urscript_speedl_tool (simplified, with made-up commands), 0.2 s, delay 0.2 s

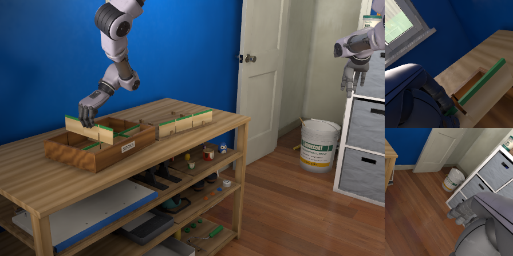R 573 329 1370, 0 100 0, 26 0 97, 96, tips 15 -12 123, 26 105 124, 5 106 125, -16 106 122, -40 102 103. L -395 483 1398, -14 99 -4, 68 13 72, 0, tips 16 -40 124, 21 -54 126, 5 -51 124, -11 -47 121, -28 -49 109. Base. Camera 1377, 1 33 94, 100 -2 0

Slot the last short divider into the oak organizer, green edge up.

right: speedl(in_tool([0.000, 0.000, 0.000, 0.00, 0.00, 0.00]), a=5)
right: rq_move(0)
right: set_thumb([0.000, 0.000, 0.000])
right: set_index([0.000, 0.000, 0.000])
right: set_middle([0.000, 0.000, 0.000])
right: set_ring([0.000, 0.000, 0.000])
right: set_little([0.000, 0.000, 0.000])
left: speedl(in_tool([-0.001, -0.005, 0.010, 0.00, 0.00, 0.06]), a=5)
left: rq_move(255)
left: set_thumb([0.000, 0.000, 0.000])
left: set_index([0.000, 0.000, 0.000])
left: set_middle([0.000, 0.000, 0.000])
left: set_ring([0.000, 0.000, 0.000])
left: set_little([0.000, 0.000, 0.000])
set_base([0.000, 0.000, 0.00])
